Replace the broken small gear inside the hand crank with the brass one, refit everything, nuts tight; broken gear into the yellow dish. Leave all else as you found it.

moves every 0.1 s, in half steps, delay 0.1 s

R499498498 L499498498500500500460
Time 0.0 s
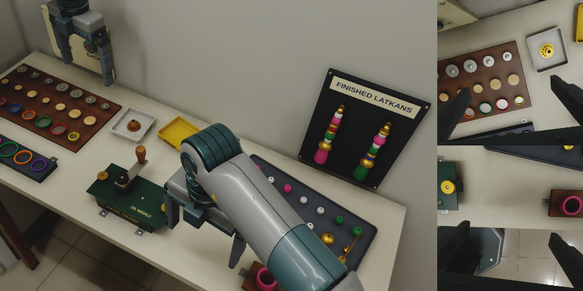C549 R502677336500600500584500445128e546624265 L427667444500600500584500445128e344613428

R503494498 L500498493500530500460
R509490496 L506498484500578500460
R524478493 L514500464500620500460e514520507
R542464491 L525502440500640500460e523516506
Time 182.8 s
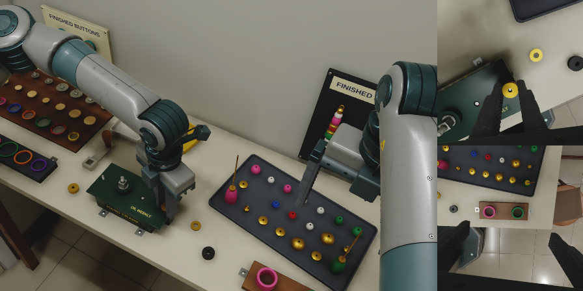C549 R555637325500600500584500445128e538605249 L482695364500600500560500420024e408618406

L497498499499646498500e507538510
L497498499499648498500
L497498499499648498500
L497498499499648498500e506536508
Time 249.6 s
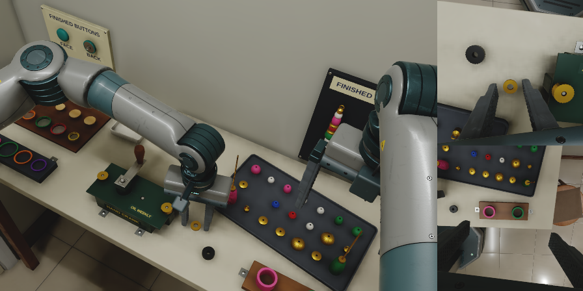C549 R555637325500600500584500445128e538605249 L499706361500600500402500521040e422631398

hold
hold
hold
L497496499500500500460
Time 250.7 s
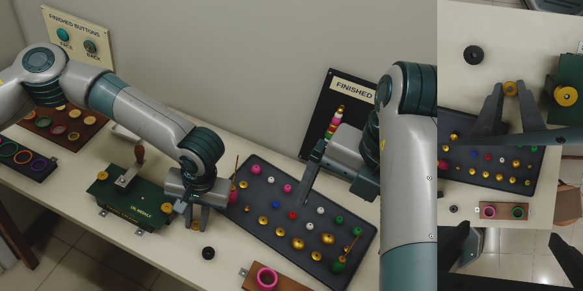C549 R555637325500600500584500445128e538605249 L499707361500600500402500521022e422632398

L497424499
L497402499e497448485
L497396499e498446482
L493408500e494450485
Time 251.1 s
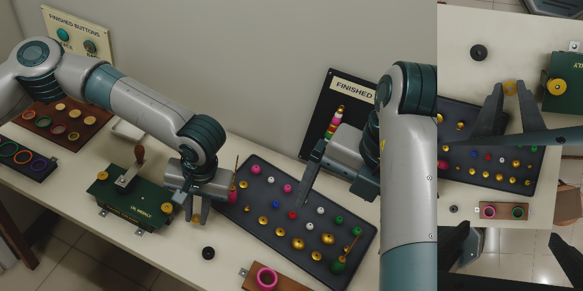C549 R555637325500600500584500445128e538605249 L499697361500600500402500521022e421627397

L473428506
L447444519
L418456532
L394464540e418474565
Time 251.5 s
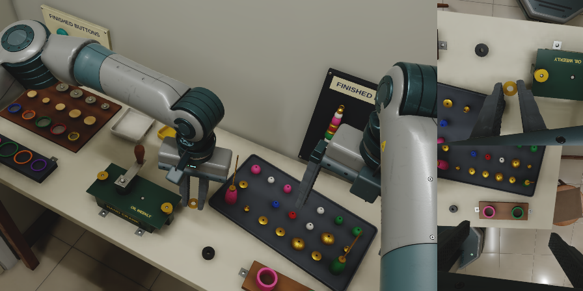C549 R555637324500600500584500445128e538605249 L497684362500600500402500521022e417619398

L381472545e405476569
L375478544
L375484544
L379490543
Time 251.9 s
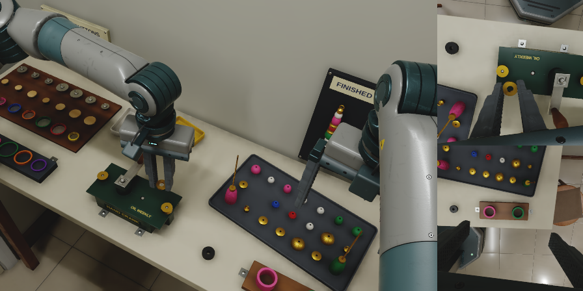C549 R554637325500600500584500445128e538605249 L477678370501600500402501521022e401614410

L398500538e414502548
L421512527
L452528515
L477538506
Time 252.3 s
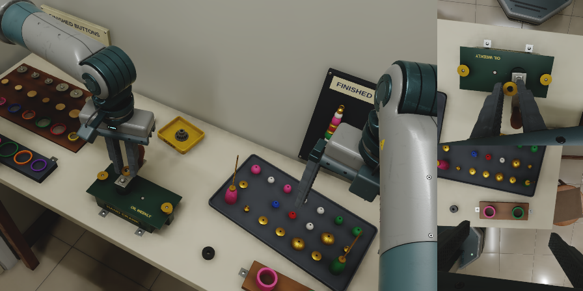C549 R554637325500600500584500445128e538605249 L459677376501600500402501521022e385614419

L494532502
hold
hold
hold
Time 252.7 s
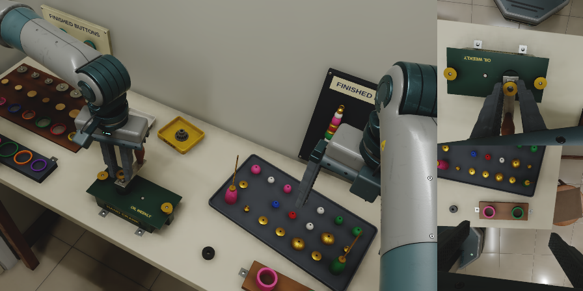C549 R555637325500600500584500445128e538605249 L456683377500600500402500521022e383617421

L496514501
L496528501500494500500
L496530501500460500500e501506502
L498518501500424500500e499488496
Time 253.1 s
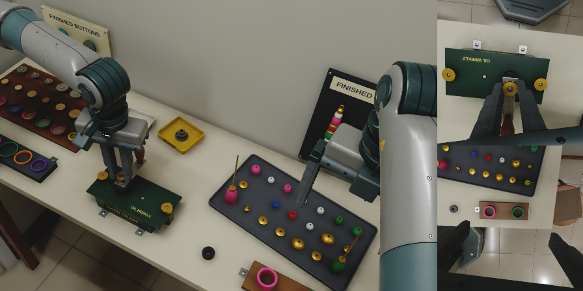C549 R555637325500600500584500445128e538605249 L456685377500600500402500521022e383618421

L497506499500396500500e496474491
L497502499500386500500
L497502499500384500500
L497502499500384500500e498468487
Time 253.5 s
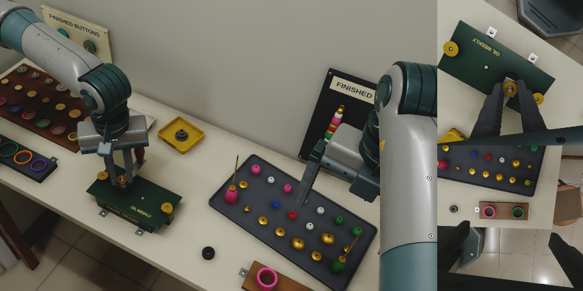C549 R555637325500600500584500445128e538605249 L456688377500600500405500469022e383615420

L497502499500384500500
L497500499500390500500
L497500499500422500500e499476488
L497498499
